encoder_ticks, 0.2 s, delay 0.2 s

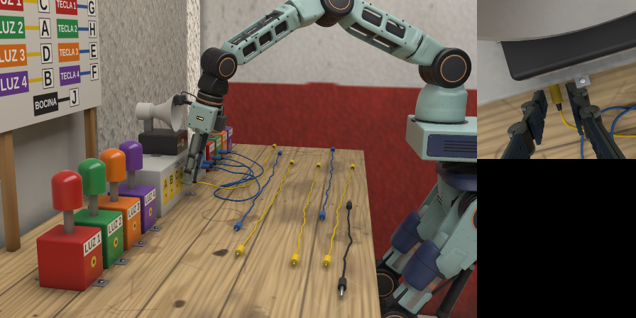R joints -14 59 24 65 -36 51 51, 669 282 865, 25 -1 -97, -8 -100 -1, 30. Torso joints 349. Base. Camera 370 1594 1205, 13 -97 -22, -99 -14 1
1888,2724,2325,2783,1635,2623,2626,30,349,0,0,2048

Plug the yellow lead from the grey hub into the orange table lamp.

1886,2622,2314,2886,1656,2632,2696,30,349,0,0,2048
